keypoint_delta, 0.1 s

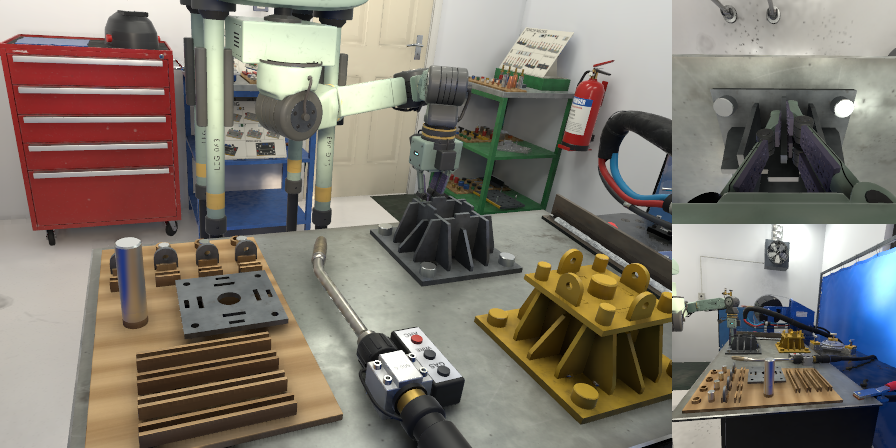R 210 369 930, 0 100 0, 93 0 36, 5. Base. Camera 432, 3 40 91, 100 -8 0

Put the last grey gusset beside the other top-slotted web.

R501502497505500504495500500 B500500500
